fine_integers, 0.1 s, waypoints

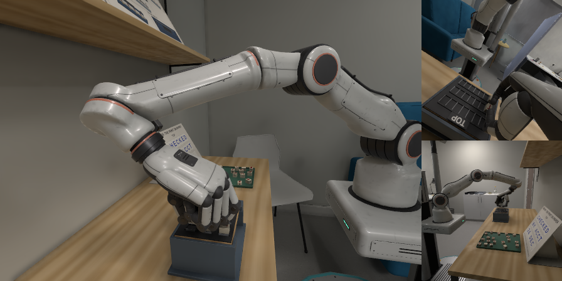R 523 314 104, -7 -10 -99, -100 -1 7, 4, tips 25 48 155, 26 83 157, 9 64 92, -14 60 82, -31 58 74. Base. Camera 418 679 379, 24 -94 -24, -97 -24 -3
52325,31391,10355,21554,-21168,340,396,2502,4804,15468,2572,8305,15672,899,6355,9233,-1400,6020,8175,-3092,5798,7434,0,0,0

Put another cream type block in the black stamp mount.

52324,31331,9951,21632,-21213,239,64,2557,5304,15279,2625,7947,15549,901,6324,9195,-1412,6022,8163,-3038,5799,7451,74,57,-5
